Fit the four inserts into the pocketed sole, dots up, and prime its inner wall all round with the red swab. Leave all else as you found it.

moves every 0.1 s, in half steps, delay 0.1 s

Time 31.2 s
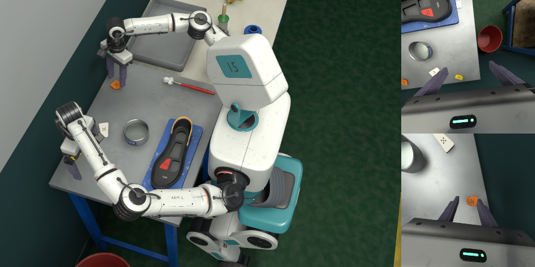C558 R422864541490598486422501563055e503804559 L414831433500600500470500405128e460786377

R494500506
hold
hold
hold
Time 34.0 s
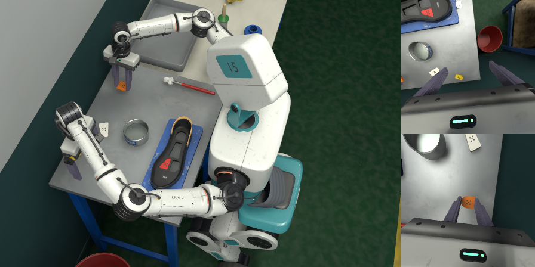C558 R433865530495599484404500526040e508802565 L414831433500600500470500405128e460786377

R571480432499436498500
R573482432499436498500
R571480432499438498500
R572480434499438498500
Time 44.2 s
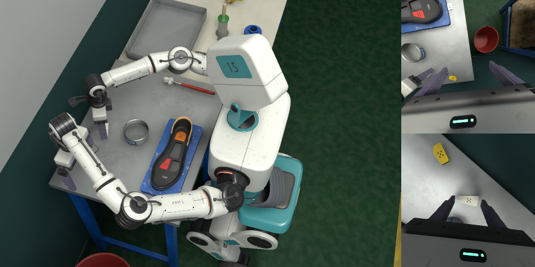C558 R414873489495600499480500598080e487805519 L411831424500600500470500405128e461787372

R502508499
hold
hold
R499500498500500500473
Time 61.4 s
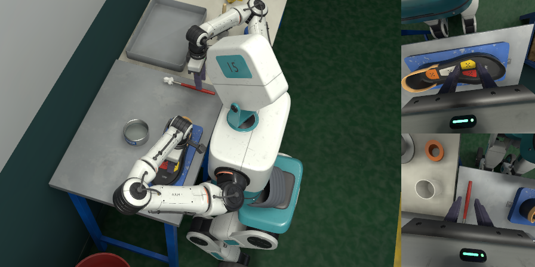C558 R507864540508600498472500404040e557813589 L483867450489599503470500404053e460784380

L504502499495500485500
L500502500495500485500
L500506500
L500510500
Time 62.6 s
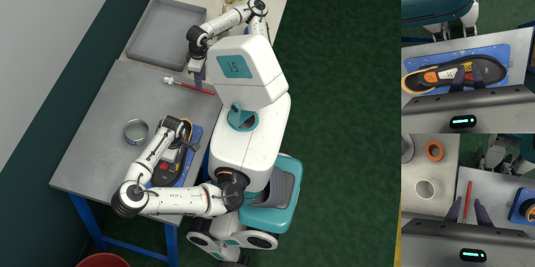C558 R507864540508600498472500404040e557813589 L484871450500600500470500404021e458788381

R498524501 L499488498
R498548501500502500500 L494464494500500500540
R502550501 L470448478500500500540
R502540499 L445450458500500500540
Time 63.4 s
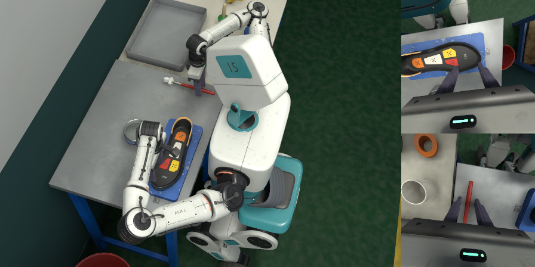C558 R508875540508600498471500404040e559816590 L464858434500600501470501404061e465791359

R498502501 L418482437
L418482437
R500500500 L418482437
L418482437
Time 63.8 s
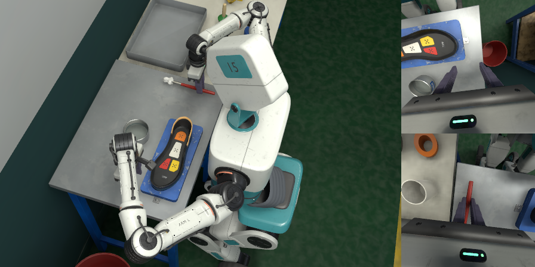C558 R507876540508600498471500404014e559816590 L446853421501600500470501404070e469797350

L418482437e512506484
L418482437e508500491
L419480439
L426484443
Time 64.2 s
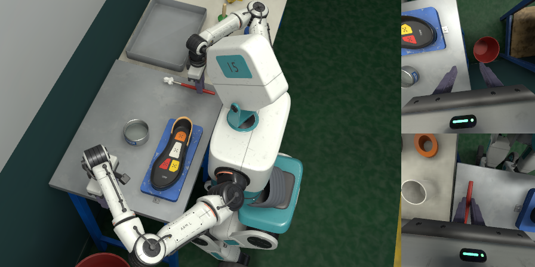C558 R507876540508600498471500404014e559816590 L429849407501600500470501404070e471799347

L443488457
L463490474
L480494489
hold
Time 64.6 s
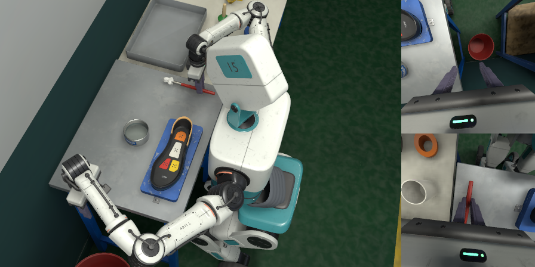C558 R507876540508600498471500404014e559816590 L420847400500600500470500404070e470799348

hold
hold
R500474500
R499448496499502496500
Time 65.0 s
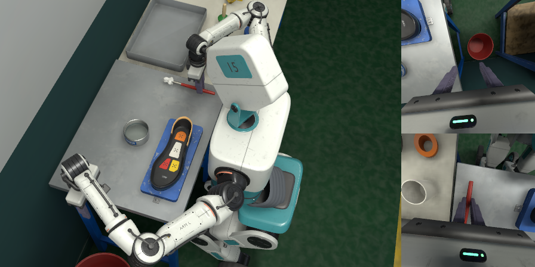C558 R507873540508600498471500404014e559816590 L420847400500600500470500404070e470799348

R491436476495510483500e448472495
R482436455489520470500e413460482
R476440442484524461500e403466475
R472448435481526458500
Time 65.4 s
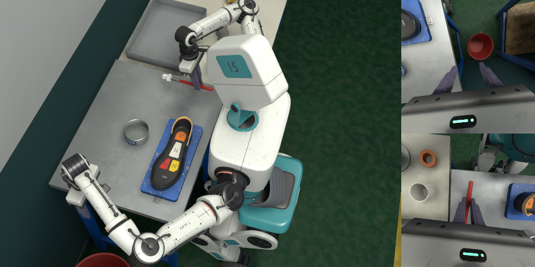C558 R504859531527596488459500409014e543809586 L420847400500600500470500404070e470799348

R468450430476528457500 L500500500
R466450429475530459500
R461448433473530460500
R454448432470530463500
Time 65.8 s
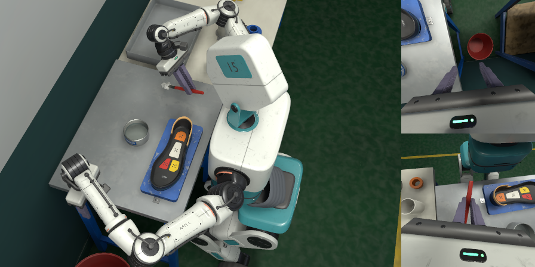C558 R496848516550578463440500420014e525808579 L420847400500600500470499404070e470799348

R446448433468530464500e451508471
R438446435467528466500
R429444438465528469500
R424442442462530470500
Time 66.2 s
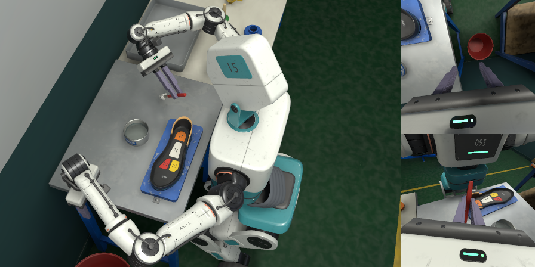C558 R482836502557550435424500435014e514811572 L419847400500600500470500404070e470799348

R419444445460530472500
R413444447461530474500
R411444448460528477500
R410446452460528479500e467530468
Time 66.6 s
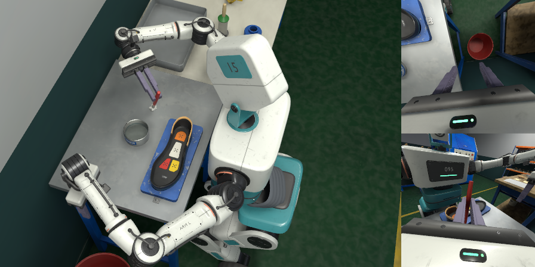C558 R464823490547516413412500452014e505819564 L419847400500600500470500404070e470799348

R411456456461528481500e474534468
R421472461464526486500e479540473
R451498475477516492500e488532483
R483520491491506497500
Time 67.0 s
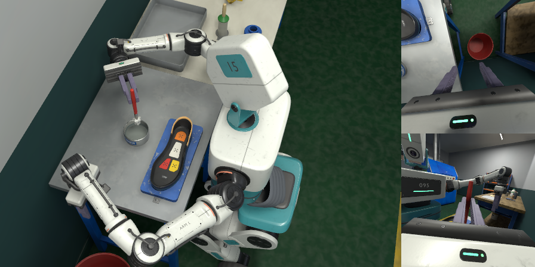C558 R448817482532489406405500467014e500826558 L419848400500600500471500404070e470799348

R498520499
R502510501
hold
R500502500
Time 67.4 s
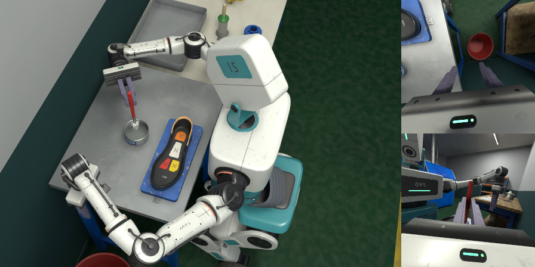C558 R447820482531488406405500468014e500828558 L419847400500600500470500404070e470799348

hold
hold
hold
R500516500
R500532500
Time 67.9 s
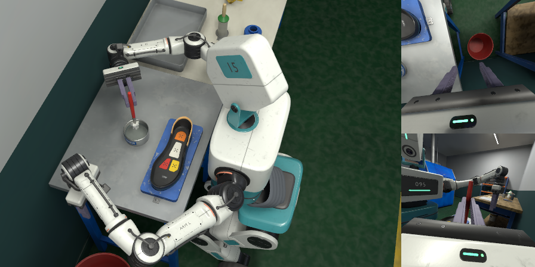C558 R447821482532488406405500468014e500829558 L420847400500600500470500404070e470799348

R500546500
R502550499
R502542499
R500532500
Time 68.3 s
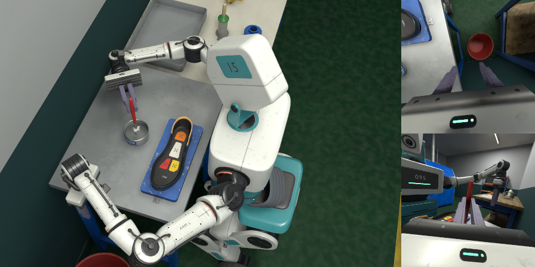C558 R447831482531488406405500468014e500834557 L419847400500600500470500404070e470799348

R500518500
hold
hold
R500494500
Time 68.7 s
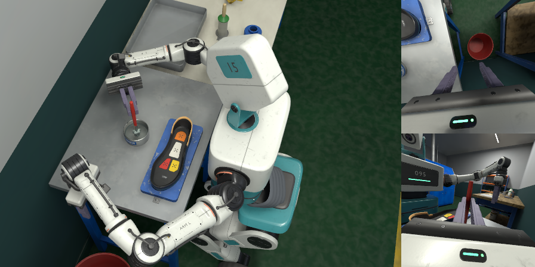C558 R447833482532488406405500468014e500835556 L420847400500600500470500404070e470799348

R500472500
R502444499
R507418496500498500500e503460511
R517406488500496500500e504452513
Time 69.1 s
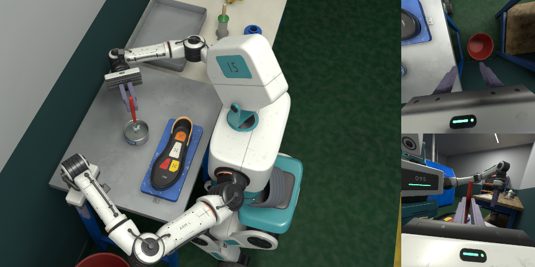C558 R448822481532488406405500468014e500829558 L419847400500600500470500404070e470799348

R548428473500490500500e510464520
R578460455498482501500
R593486449498478501500
R596502446500478500500
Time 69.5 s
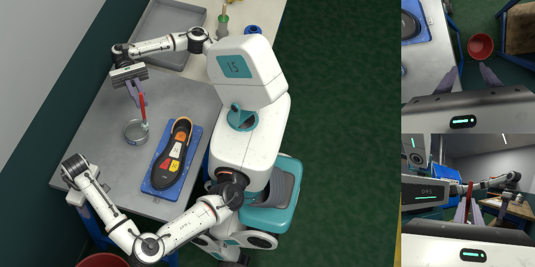C558 R463812473543488411410500457014e503825562 L420847400500600500470500404070e470799348

R598506445500478500500e504506505
R594510446500478500500e500504500
R575522458499482498500e499510498
R552538472499488496500e499522496
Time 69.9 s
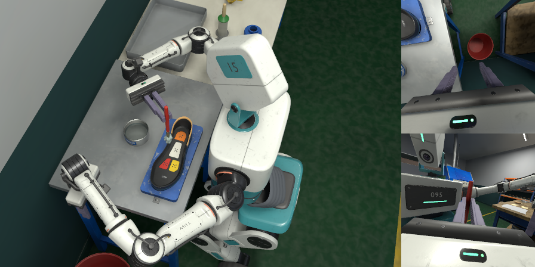C558 R483814461556488418418500443014e504827563 L420847400500600500471500404070e470799348

R527556486498494494500
R511566495498498494500 L500500500
R510554499500498492500
R515534502498500488500
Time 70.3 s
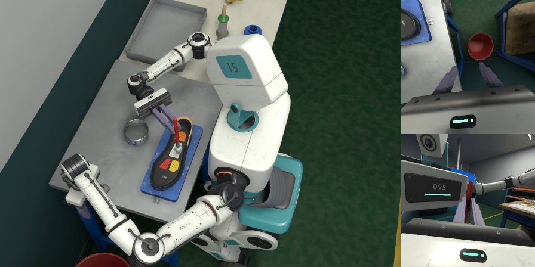C558 R487826460558483420420504441014e505835562 L419847400500600500470500404070e470799348

R509518522496500487500
R501508546496500487500
R498502555495500485500e526506523
R500500556493498485500
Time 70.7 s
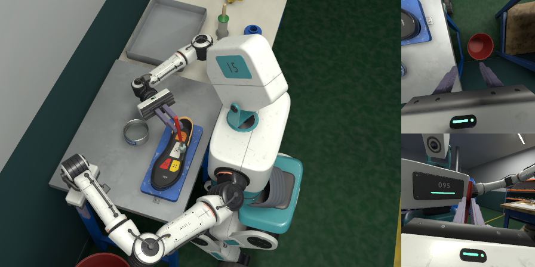C558 R488829467555475420419509442014e510839567 L419847400500600500470500404070e470799348

R502500554494498487500
R504502547497498489500
R504500528
hold
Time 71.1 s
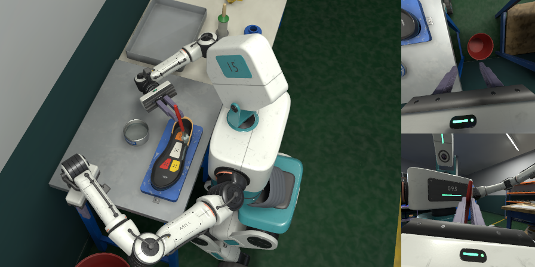C558 R488829477554469421420512441014e515840570 L420847400500600500470500404070e470799348

hold
R500500500
R501500504
R504500520505500496500
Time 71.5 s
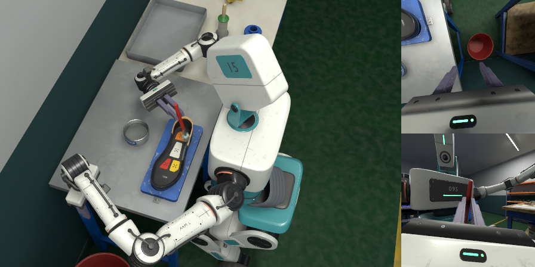C558 R489829477554469422421512440014e515840570 L420847400500600500470500404070e470799348

R506500534509500495500
R504500528513500496500
R503500516516498499500
R502500506518496503500
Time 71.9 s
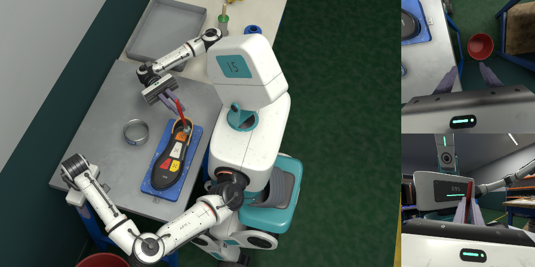C558 R489829483554476419421519442014e518837574 L420847400500600500470500404070e470799348

R500500500517496507500e492466502
R501494498516496510500
R501488498514498510500
R501498498514498510500
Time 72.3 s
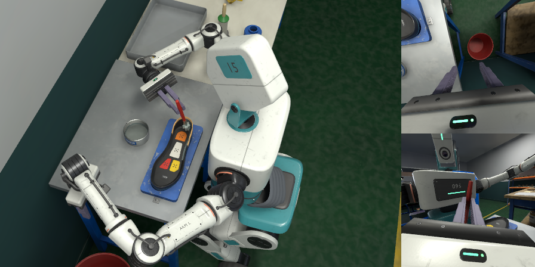C558 R490828483557489418421520442014e517830574 L420847400500600500470500404070e470799348

R502510499514498512500
R502502499512498513500
R502492499514496510500
R502498499514496510500
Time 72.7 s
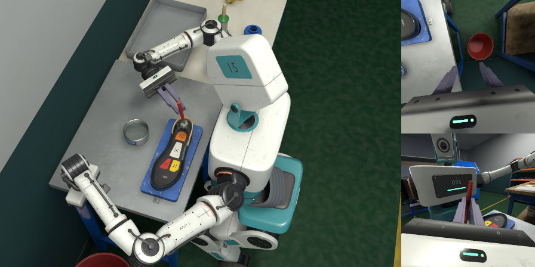C558 R490828482559502419420519443014e516826574 L420847400500600500470500404070e470799348

R500510500512498511500
R501504502512498511500
R501494502514496510500
R502498499514496512500
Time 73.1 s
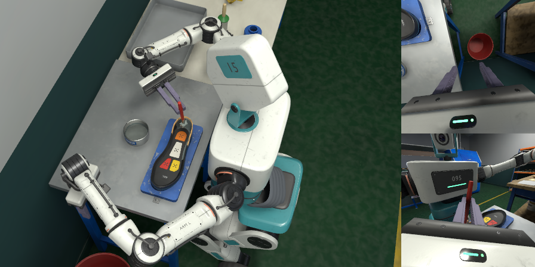C558 R490828482560514421420517443014e515822573 L420847400500600500470500404070e470799348

R502510501512498513500
R502504501512498511500
R502492501512498511500
R502498499510498512500
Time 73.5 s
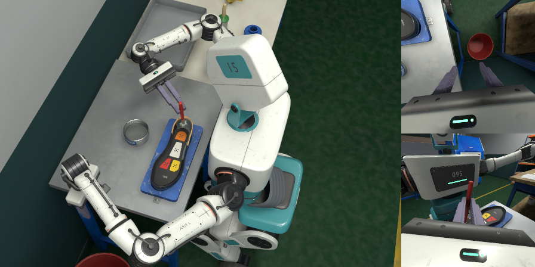C558 R491829482559526424419515443014e515817573 L420847400500600500470500404070e470799348

R502508501508496514500
R502504501509496516500
R504492501507498517500e504474501
R504498501503498518500e510480505
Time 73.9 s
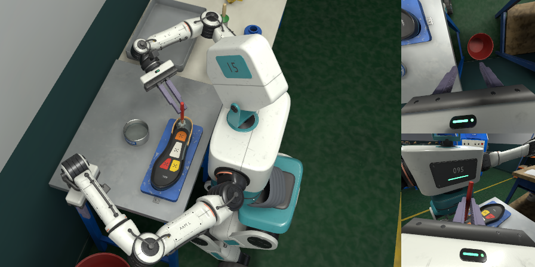C558 R491829482557537427419509442014e515813573 L420847400500600500470500404070e470799348

R502510501499498519500
R499512502494498521500
R498506499492498521500
R495500489493498519500
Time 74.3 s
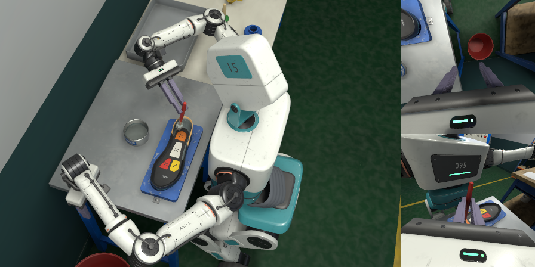C558 R492830482552543426420495440014e517813575 L420847400500600500470500404070e470799348

R491498476494500514500
R484500461497500509500
R478500448504502505500
R466498437504502499500e454484458
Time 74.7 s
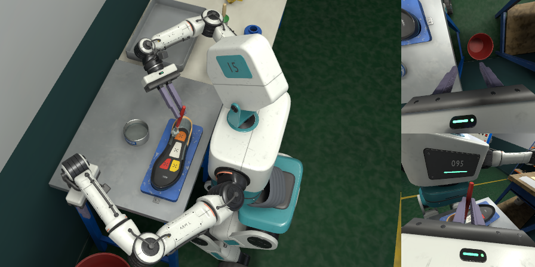C558 R489830474550545426420490440014e513813571 L420847400500600500470500404070e470799348

R458496431502502493500e443490444
R448498424501502489500e440496433
R441498417502502491500e438492419
R446498418502502499500
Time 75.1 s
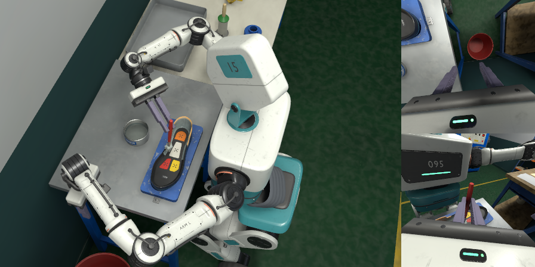C558 R478829458553543427420497440014e499811555 L420847400500600500470499404070e470799348

R456500424
R465496427502502506500
R474492427500502506500
R484490434
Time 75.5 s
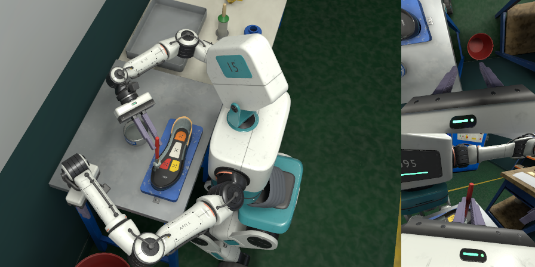C558 R470829441552545427420496440014e491809540 L420847400500600500470500404070e470799348

R494490447497502503500
R500488460e496488478
R504488472494500502500
R507496481494500500500
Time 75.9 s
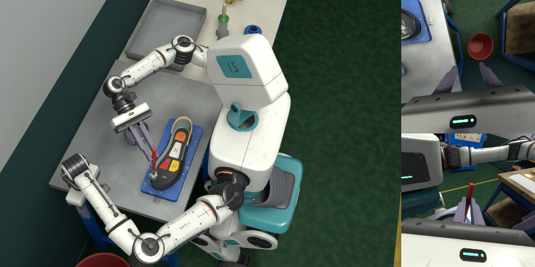C558 R470826432551544426420494441014e489807533 L420847400500600500470500404070e470799348

R505502488491500498500
R504498493488500495500
R503492495488500493500
R503498497489500493500
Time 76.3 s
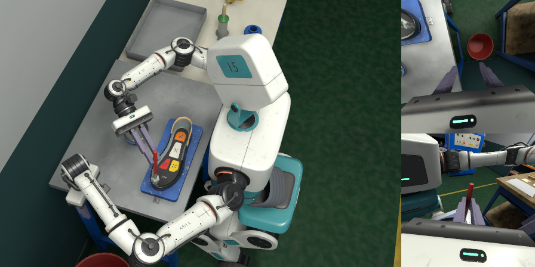C558 R471826430552537423419493441014e488811534 L420847400500600500470500404070e470799348

R503504497489500491500
R503500497487498491500
R503494497487498491500
R503496497487500491500
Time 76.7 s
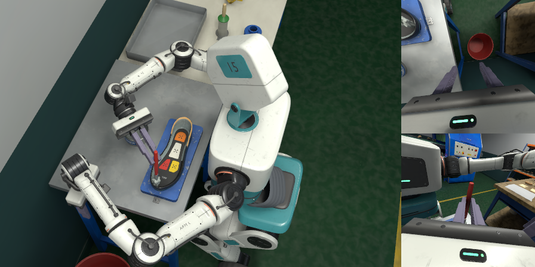C558 R472826429555527421419493441014e488816534 L420847400500600500470500404070e470799348

R504504499486500490500
R504502499486498488500
R505494496484498488500
R507496496486498490500
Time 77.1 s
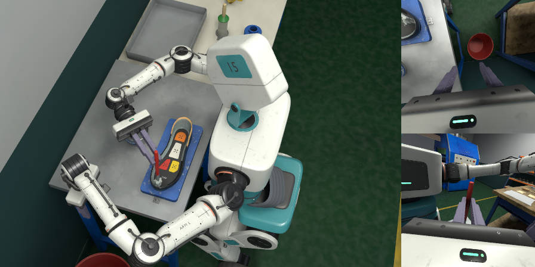C558 R472825429558514419419494441014e488824534 L419847400500600500470500404070e470799348

R506504498486500490500
R508502500488500489500
R508496500490498488500
R506494500494498494500
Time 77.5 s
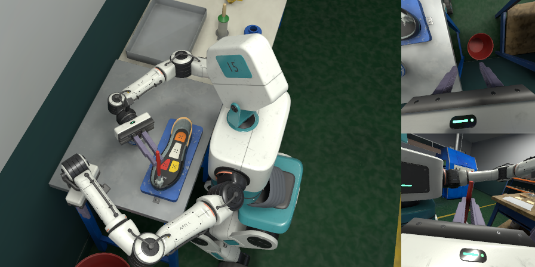C558 R474825429559503419419496441014e489830535 L420847400500600500470500404070e470799348

hold
hold
R500500500499500498500
hold
